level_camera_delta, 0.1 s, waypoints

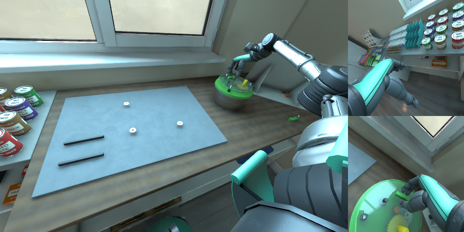R 365 295 658, -1 100 -3, -33 2 94, 20, tips 15 30 125, 24 65 126, 6 64 125, -10 41 65, -21 40 59. L -525 238 -79, 0 100 0, 90 0 -43, 96, tips 15 12 123, 21 -106 124, 4 -106 125, -13 -107 122, -28 -104 102. Base. Head -35 35. Camera 450, 8 70 71, 99 -11 0

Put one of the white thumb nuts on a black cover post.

R499487500500500500509t500493500i500506500m500507500r500499501l500500500 L500499500500500500500 B500500500 E499499
